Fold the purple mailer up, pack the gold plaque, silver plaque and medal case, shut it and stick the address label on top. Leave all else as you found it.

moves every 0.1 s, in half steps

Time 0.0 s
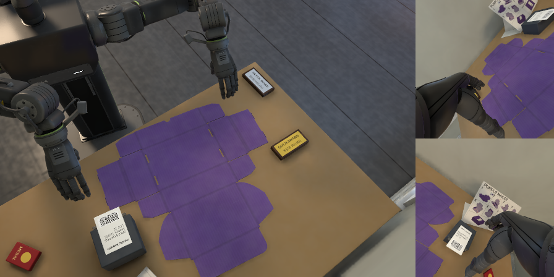C562 R426683324500600500537500407081t513490603i518589604m503590605r489590602l476588586e342638363 L509708410500600500463500593081t513510603i518411604m503410605r489410602l476412586e490697497

R498498502 L498498502
R498494502 L498494502
R498484502e502488500 L498484502e500486500
R496470502e502472500 L498470500e500470500
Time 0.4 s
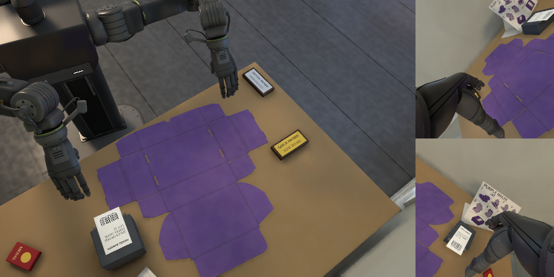C562 R426682324500600500537500407081t513490603i518589604m503590605r489590602l476588586e342637363 L510706410500600500463500593081t513510603i518411604m503410605r489410602l476412586e490697497

R496454502e502458500 L496454500e500456498
R496442502e502452500 L496440502e502450496
R496438502e502450500 L496438502e502448496
R498442500e502450500 L498442502e502448496
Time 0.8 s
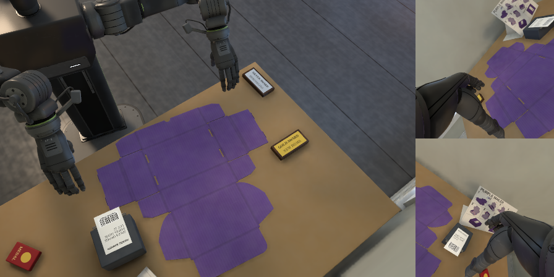C562 R426672324500600500537500407081t513490603i518589604m503590605r489590602l476588586e342629363 L509697410500600500463500593081t513510603i518411604m503410605r489410602l476412586e490689497

R498446500e502450500 L498446500e502448498
R498448500e502450500 L498446500e500448498
R496448502e502450500 L498446502e500448500
R496450502e502450500 L498450502e500450500
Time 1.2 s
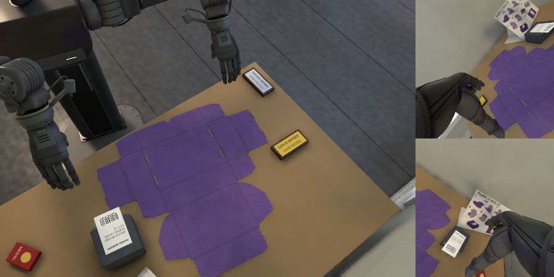C562 R426665324500600500537500407081t513490603i518589604m503590605r489590602l476588586e342620363 L510689410500600500463500593081t513510603i518411604m503410605r489410602l476412586e490680497

R496448502e502450500 L496448502e500450500
R498450502e502450498 L496448502e500450500
R498448502e502448498 L496446502e500448500
R496446502e502448498 L498446502e500446500
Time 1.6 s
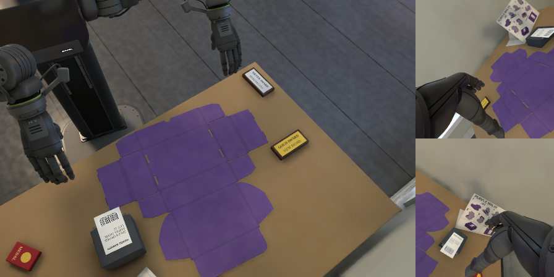C562 R426655324500600500537500407081t513490603i518589604m503590605r489590602l476588586e342612363 L509679410500600500463500593081t513510603i518411604m503410605r489410602l476412586e490671497

R496446502e502448500 L498446502e500446500
R496454502e502450498 L498454502e498448502
R496468502e502460498 L498468500e498460504
hold
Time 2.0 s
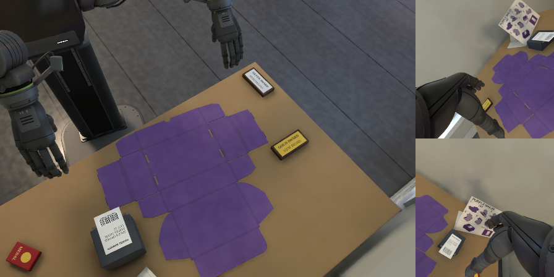C562 R426648324500600500537500407081t513490603i518589604m503590605r489590602l476588586e342603363 L510672410500600500463500593081t513510603i518411604m503410605r489410602l476412586e490662497

hold
R498498500
L496496502
hold
hold
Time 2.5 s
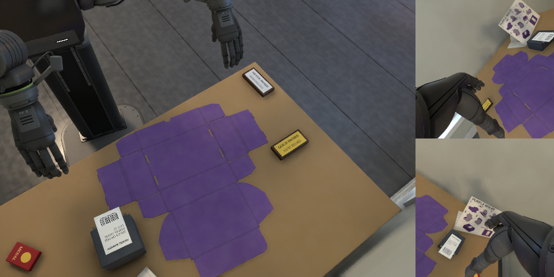C562 R426648324500600500537500407081t513490603i518589604m503590605r489590602l476588586e342602363 L510672410500600500463500593081t513510603i518411604m503410605r489410602l476412586e490661497

hold
B501504501
B502512502
B503522503
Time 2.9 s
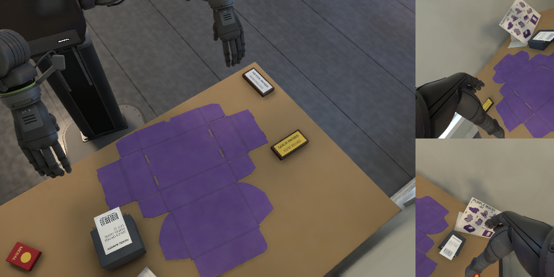C562 R428647324500600500537500407081t513490603i518589604m503590605r489590602l476588586e345602363 L512671411500600500463500593081t513510603i518411604m503410605r489410602l476412586e492661498

B504531504
B505540505
B506547506
B507552507
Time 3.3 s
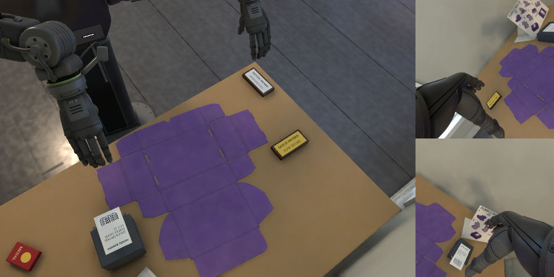C562 R449648330500600500539500408081t513490603i518589604m503590605r489590602l476588586e362602367 L531672418500600500461500592081t513510603i518411604m503410605r489410602l476412586e507661504

B508555508
B508556508
B507556508
B507554508
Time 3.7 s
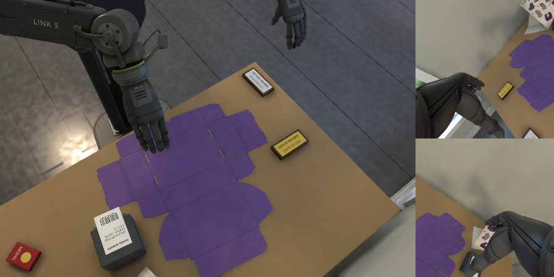C562 R476648338500600500541500409081t513490603i518589604m503590605r489590602l476588586e388602373 L556672428500600500459500591081t513510603i518411604m503410605r489410602l476412586e530661513

B507549507
B506543506
B505537505
B504529504
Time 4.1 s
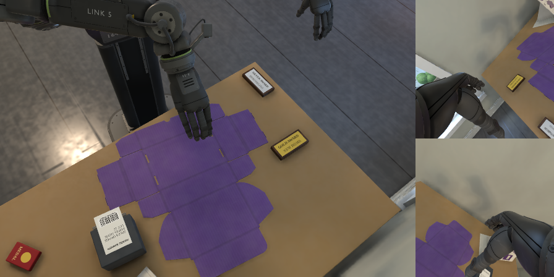C562 R496648344500600500543500410081t513490603i518589604m503590605r489590602l476588586e408602378 L574672435500600500457500590081t513510603i518411604m503410605r489410602l476412586e547661521

B502519503
hold
hold
hold
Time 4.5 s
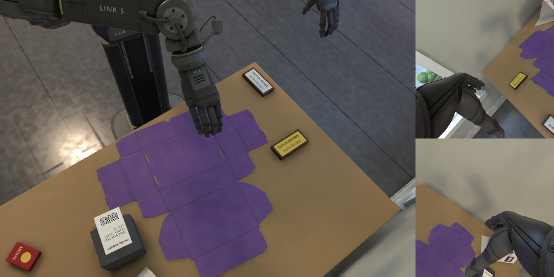C562 R499647346500600500543500410081t513490603i518589604m503590605r489590602l476588586e412602379 L577672437500600500457500590081t513510603i518411604m503410605r489410602l476412586e552661523

hold
hold
hold
hold
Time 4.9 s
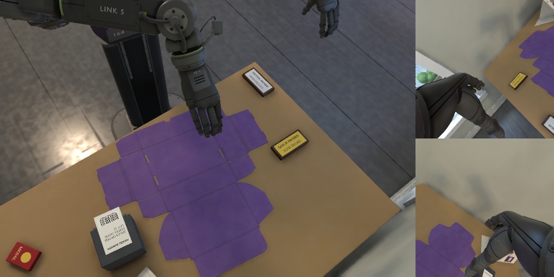C562 R500648346500600500543500410081t513490603i518589604m503590605r489590602l476588586e413602379 L577672437499600500457500590081t513510603i518411604m503410605r489410602l476412586e552661523

hold
hold
hold
hold
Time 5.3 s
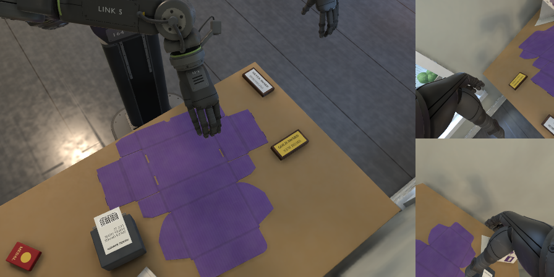C562 R499647346500600500543500410081t513490603i518589604m503590605r489590602l476588586e413602379 L577672437500600500457500590081t513510603i518411604m503410605r489410602l476412586e552661523

hold
hold
Li499500500m500511500r500504501
Li497500500m500533492r500524499l501513505
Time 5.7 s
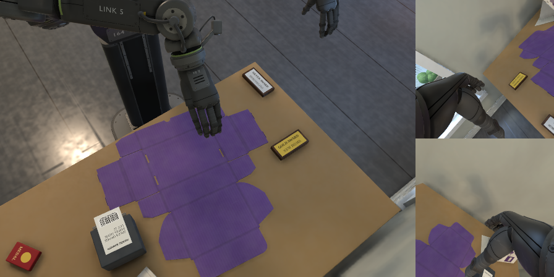C562 R499648346500600500543500410081t513490603i518589604m503590605r489590602l476588586e413602379 L577672437500600500457500590081t513510603i518411604m503413605r489411602l476412586e552661523

Li496500500m501547473r501550481l504539502
Li496500500m502538461r502549459l506553481
Lm502518467r502528457l505538461
Lm501505483r501506473l502515466
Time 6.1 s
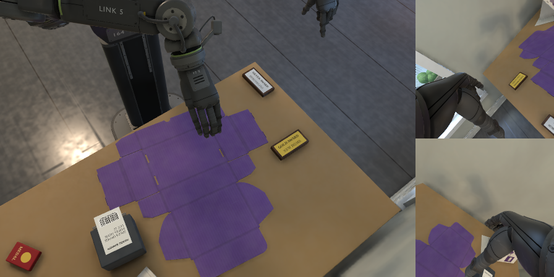C562 R499648346500600500543500410081t513490603i518589604m503590605r489590602l476588586e413602379 L577672437500600500457500590061t513511603i513412604m505463565r491467561l482469561e552661523

Ll500500483
Ll500499495
hold
Ri499500500m500489500r500496501 Ll500500498
Ri497500500m500467492r500476499l501487505
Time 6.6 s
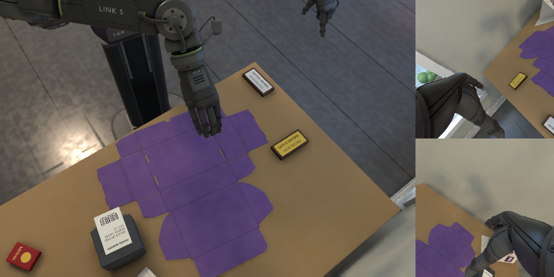C562 R499648346500600500543500410081t513490603i518589604m503587605r489589602l476588586e413602379 L577672437500600500457500590060t513511603i513412604m505464563r491466556l482467551e552661523

Ri496500500m501453473r501450481l504461502
Ri496500500m502462461r502451459l506447481
Rm502481467r502473457l505462461
Rm501495483l502485465
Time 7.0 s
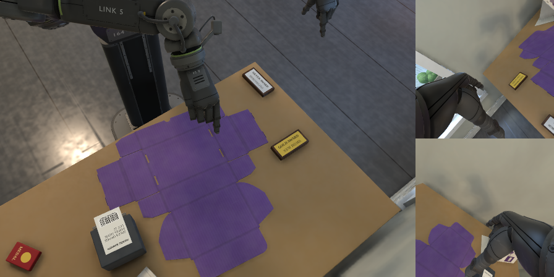C562 R499648346500600500543500410062t513490603i513589604m505539573r491535573l481538578e413602379 L577672437500600500457500590060t513511603i513412604m505464563r491466556l482467550e552661523

Rl500500482
Rl500500496
R496500502r500500499l501500498
R498508504502496502500
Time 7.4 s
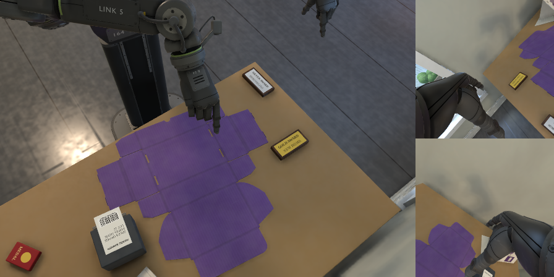C562 R499648346500600500543500410061t513489603i513589604m505536563r491534556l482532551e413602379 L577672437500600500457500590060t513511603i513412604m505464563r491466556l482467550e552661523

R500524508504488504500
R505548512505476508500e502536468
R507572520507464510500e501556452
R508592527509452513500e500578440
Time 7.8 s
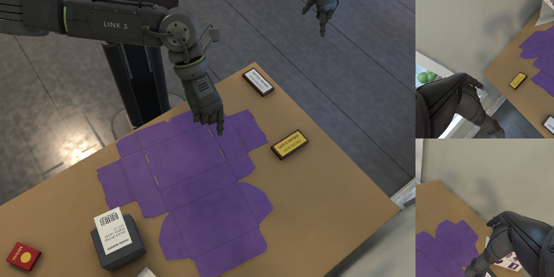C562 R500654348495600502553505416061t513489603i513589604m505536563r491534556l482532550e413607375 L577672437500600500457500590060t513511603i513412604m505464563r491466556l482467550e552661523

R506606534511442513500e496596434
R504614540511434511500e492616429
R499616544510428505500e486634431
R495616544506426498500e478654437
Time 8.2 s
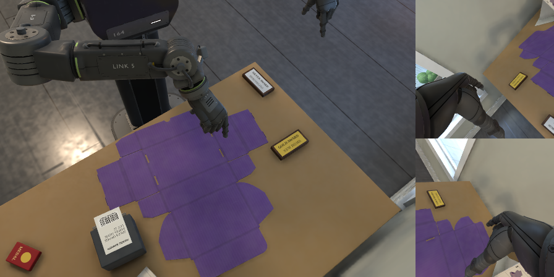C562 R501676355486599505583514446061t513489603i513589604m505536563r491534556l482532550e412625363 L577672437500600500457500590060t513511603i513412604m505464563r491466556l482467550e552661523

R488612539502426492500e467666448
R478606531499430488500e458678461
R469600520493436482500e447680481 Le502500496
R459594507487444479500e438674498
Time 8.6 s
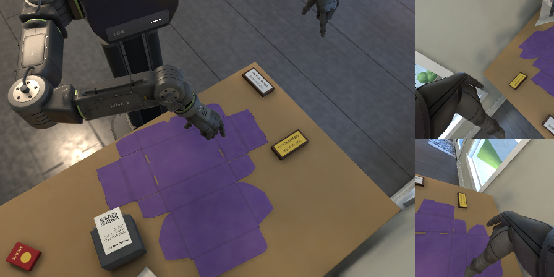C562 R499692359491600499598508480061t513489603i513589604m505536563r491534556l482532550e405654356 L577672437500600500457500590060t513511603i513412604m505464563r491466556l482467550e551661523

R450590495479452479500e431668516
R443582484475462480500e426654531
R433578478471470484500e423638543
R427572475469478488500e425620551
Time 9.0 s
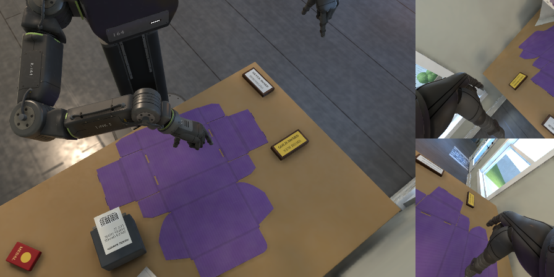C562 R489708356507598483600495507061t513489603i513589604m505536563r491534556l482532550e392681360 L577672437500600500457500590060t513511603i513412604m505464563r491466556l482467550e552662523

R426566473468482494500e429600554
R427558475470488498500e435580554
R433550478474492500500e445562549
R443538482478494503500e453546541
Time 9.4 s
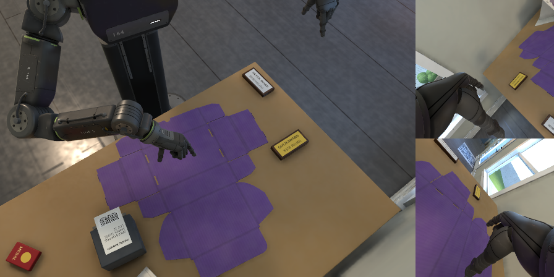C562 R477718351510594467599494515061t513489603i513589604m505536563r491534556l482532550e380696369 L577672437500600500457500590060t513511603i513412604m505464563r491466556l482467550e552662523

R457526487482496503500e468530530
R472516492e481516519
R486508497494498502500e491508509
hold
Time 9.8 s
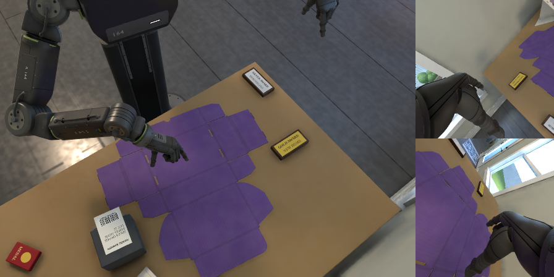C562 R473721350510592462598496517061t513489603i513589604m505536563r491534556l482532550e376700373 L577672437500600500457500590060t513511603i513412604m505464563r491466556l482467550e552662523

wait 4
R496498502
hold
R496498502
hold
hold
hold
L500500502
L504504504498500502500
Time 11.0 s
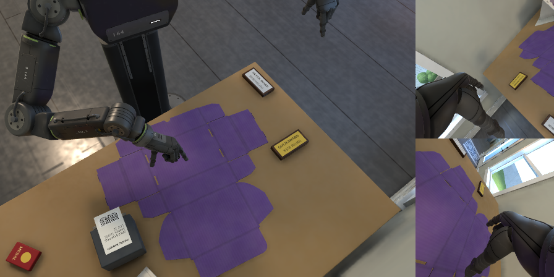C562 R473721350510592461598497518061t513489603i513589604m505536563r491534556l482532550e376700373 L577672437500600500457500590060t513511603i513412604m505464563r491466556l482467550e552662523

L514512507
L521522509496502504500e494522506
L529532512494502506500e494536500
L535542512492504507500e492546500
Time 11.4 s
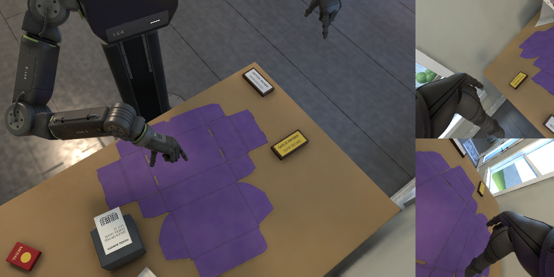C562 R473721350510592461598497518061t513489603i513589604m505536563r491534556l482532550e376700373 L580675438498600498458500591060t513511603i513412604m505464563r491466556l482467550e551665524

L539556510489504509500e490554497
L540572504487506509500e488562493
L538588494485510511500e489574485
L531602480483514511500e490580473
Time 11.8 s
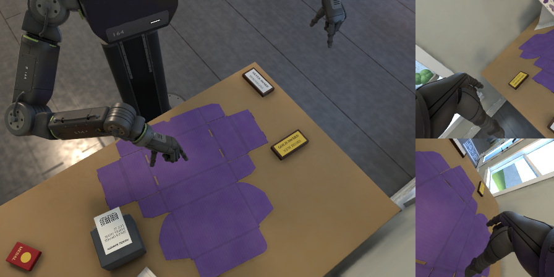C562 R473721350510592461598497518061t513489603i513589604m505536563r491534556l482532550e376700373 L587685439492599492460504592060t513511603i513412604m505464563r491466556l482467550e549675523

L520616461481518511500e493588457
L508626438481522511500e493592443
L491632411479528509500e494592428
L471630384480534505500e498588410
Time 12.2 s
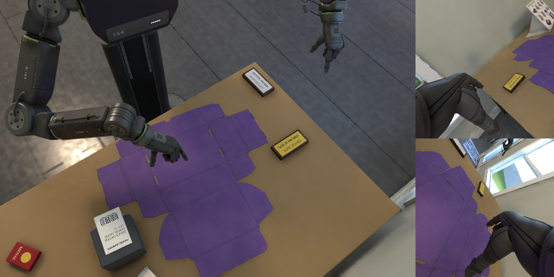C562 R473721350510592461598497518061t513489603i513589604m505536563r491534556l482532550e376700373 L591705432483597484470511595060t513511603i513412604m505464563r491466556l482467550e548690514

L451622359478540501500e498580396
L432608337478544495500
L417590322479548489500
L403570316479552481500e503536362
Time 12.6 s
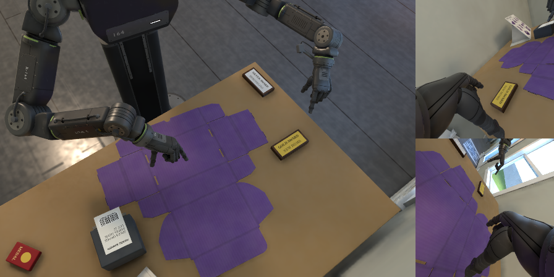C562 R473721350510592461598497518061t513489603i513589604m505536563r491534556l482532550e376700373 L583726407477595477494522597060t513511603i513412604m505464563r491466556l482467550e548702494

L395550315482554475500e505516360
L391530323482554469500e505500362
L394514335482552463500e502486364
L401500350485550459500e500474372
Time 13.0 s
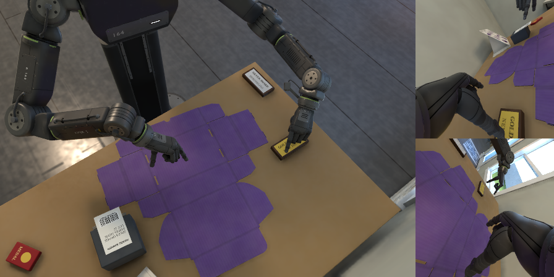C562 R473721350510592461598497518061t513489603i513589604m505536563r491534556l482532550e375700373 L564736372484595474533530590060t513511603i513412604m505464563r491466556l482467550e549704470

L414490368485548457500e499464382
L427482387487542457500e498458396
L442478406489538457500e498456410
L457476423490532461500e495456424
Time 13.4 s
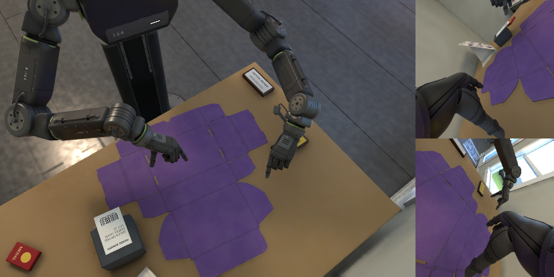C562 R473721350510592461598497518061t513489603i513589604m505536563r491534556l482532550e375700373 L551734350501595469562524575060t513511603i513412604m505464563r491466556l482467550e549697452

L470476440490526465500e496460438
L479480455492520473500e495468454
L486484471495514480500e496476468
L491490485
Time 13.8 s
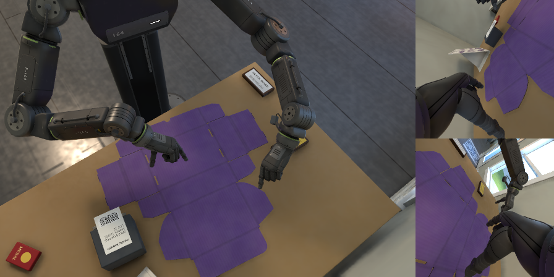C562 R473721350510592461598497518061t513489603i513589604m505536563r491534556l482532550e375700373 L548731341513592464575515565060t513511603i513412604m505464563r491466556l482467550e549691443

hold
hold
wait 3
L498498504
hold
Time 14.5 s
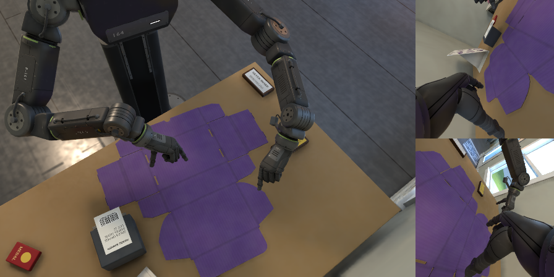C562 R473721350510592461598497518061t513489603i513589604m505536563r491534556l482532550e375700373 L547730340514592464576513564060t513511603i513412604m505464563r491466556l482467550e549690442

hold
hold
R514516473t500502501i500494502 L498508500t500498501i500502501
R527536446t500507501i500488496 L498520498498500500500t500493501i500507499
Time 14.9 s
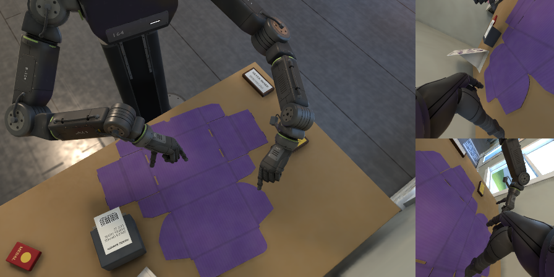C562 R473721349510592461598497518060t513490603i513588604m505536563r491534556l482532550e376700373 L547731340514592464576513564060t513510603i513413604m505464563r491466556l482467550e549691442

R539550424t500510498i500485491 L498530496t500490498i500512493
R539556418t500512494i500489487 L500532494t500488494i500513488
R541556416498500502500i500491490 L500532494i500511488
R541554416i500497495 L498532496500500502500i500505494
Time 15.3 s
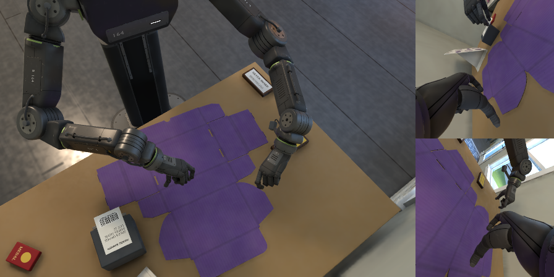C562 R480731335509592462598497518035t512505605i513569593m505536563r491534556l482532550e385701371 L547736339514592463576514564033t517492603i513430594m505464563r491466556l482467550e547693441

R541554418t501499491i501497498 L498532496i500503497
R539552422t499501488i500498500 L498532496t499504489i500503499
R528546442498502500500t500508491 L498532494498500500500t499500488
R516540467t500505500i501495499m500500499r500500499l500500499 L498532494498500500500t500493491
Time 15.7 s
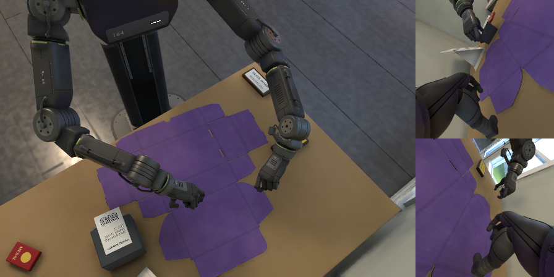C562 R487740322509592462598498518030t513509593i513566591m505536563r491534556l482532550e397700370 L547742338513592463576515564032t513494596i513434591m505464563r491466556l482467550e544694439

R507534484t500499500i500499500m500500499 L498532494t500496500i501505499m500500499r500500499
R503532490t500502498i500501500m500501500 L498530496t500501500i500500501m500499500
R502532492t500500496m500500501 L498530496t500498498i500499500m500499500
R502532492t500503497r500500501 L498532496498498502500t500495497i500504499m500500499l501500499
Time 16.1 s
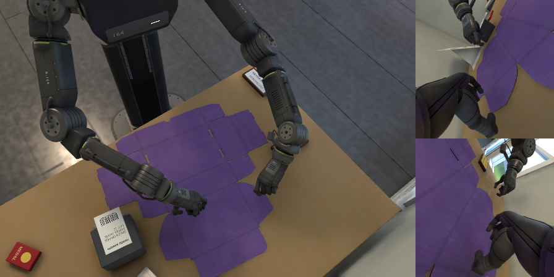C562 R488746319508592461598498517027t513511591i513565591m505537562r491534555l482532550e400701370 L547748337513592462576516564028t513490593i513435592m505463562r491466555l482467550e540696436

R502532492t500502499 L498532494t500500498i500499500m500501500l501500500
R502530492 L498530496t500498499i500499500
R502520496 L498520498500500500500t500500499i500497501m500500501r500500501
Lt500499500
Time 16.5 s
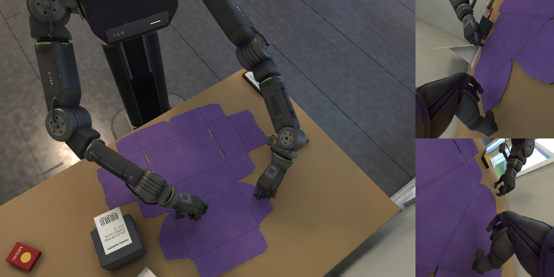C562 R489751317509592461598498517025t513513590i513566591m505536563r491534556l482532550e403702371 L547753335512592462575517564025t513487591i513436591m505464562r492466555l482467550e537697432

Li500499500
L498498504
hold
hold
L498500504
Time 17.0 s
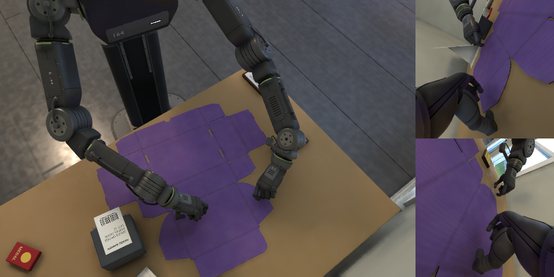C562 R489752317508592461599498517025t513513590i513566591m505536563r491534556l482532550e403702371 L547754335512592462575517564025t513487591i514434591m505463563r492466556l482467550e536697432

L498502504
L498506504
L498508502
L498508502
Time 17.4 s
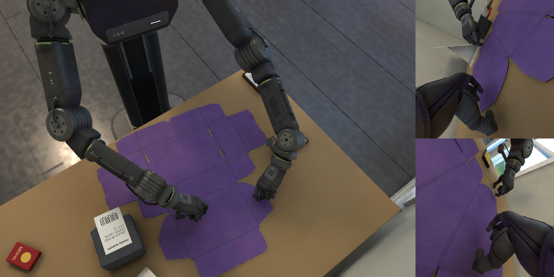C562 R489752317508592461599498517025t513513590i513566591m505536563r491534556l482532550e403702371 L547755336512592462575517564025t513487591i514434591m505463563r492466556l482467550e536697431

L498506502
L498506504
L498508504
L498508504
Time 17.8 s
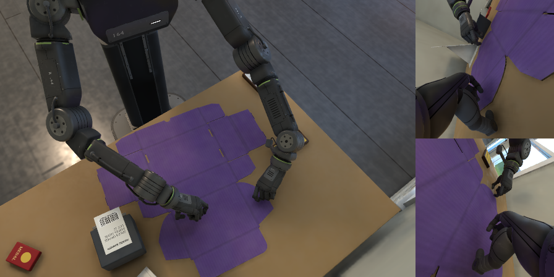C562 R489752317508592461599498517025t513513590i513566591m505536563r491534556l482532550e403702371 L547757335512592462575517564025t513487591i514434591m505463563r492466556l482467550e535697430

L498508504
L498508504
L498498504
hold
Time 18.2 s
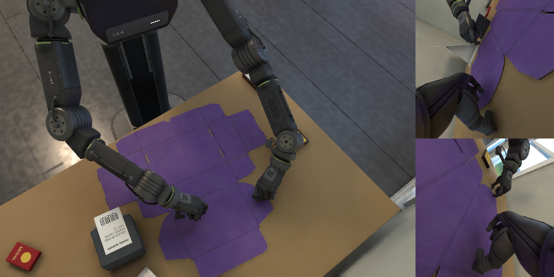C562 R489752317509592461599498517025t513513590i513566591m505536563r491534556l482532550e403702372 L547758336512592462575517564025t513486590i514434591m505463563r492466556l482467550e534696429

L498496502
hold
hold
hold
R498506502 L492498501
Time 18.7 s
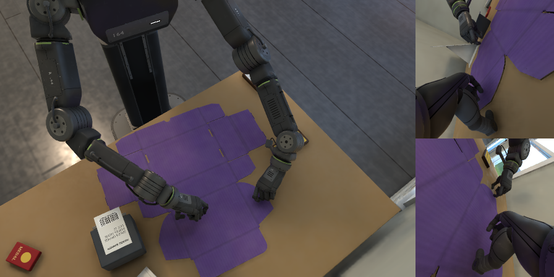C562 R489752317508592461599498517025t513513590i513566591m505536563r491534556l482532550e403702371 L547758335512592462575517564025t513487591i514434591m505463563r492466556l482467550e534697430

R498514502 L488500499500502500500
R500520502 L484500497
R500522502 L480498495t501501500
R500522502 L478498495
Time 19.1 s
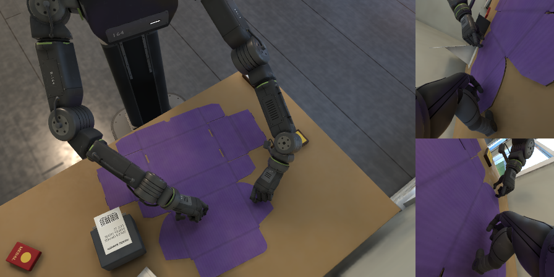C562 R489755317508592461599498517025t513513590i513566591m505536563r491534556l482532550e404702372 L545758334512592462576516563026t513487590i514434591m505463563r492466556l482467550e533697429

R498522500 L480498495
R498522502 Lt501500500
R498522502
L496498502
